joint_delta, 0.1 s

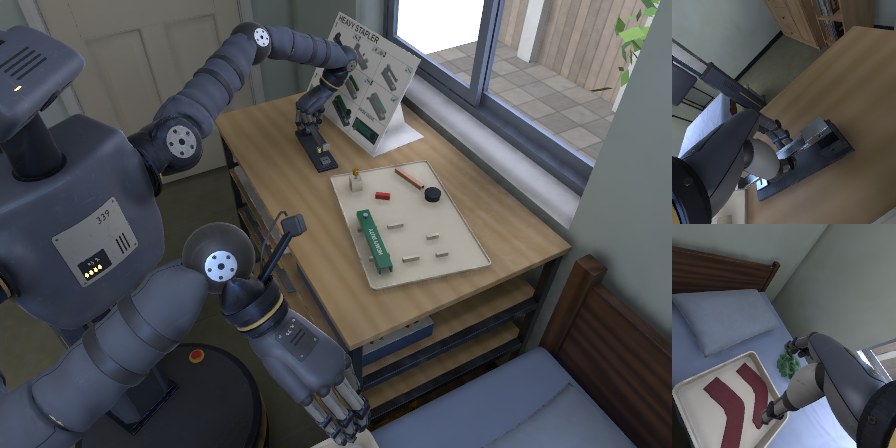R joints 98 18 -68 84 61 -98 59, 610 -37 310, 0 0 -100, 100 0 0, 96, tips 15 -12 123, 21 106 124, 4 106 125, -13 107 122, -28 104 102. L joints 31 109 -89 52 133 -98 165, 31 740 73, 0 0 -100, 59 81 0, 15, tips 16 -29 125, 24 -59 125, 6 -59 125, -10 -42 56, -22 -41 51. Torso joints 603. Base. Camera 806 -273 880, -41 60 -69, 84 54 -3

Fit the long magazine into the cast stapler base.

R500501500501500500500500 L502494490495506504499485t501480494i498508497m499512494r500500500l501500500 B500500500
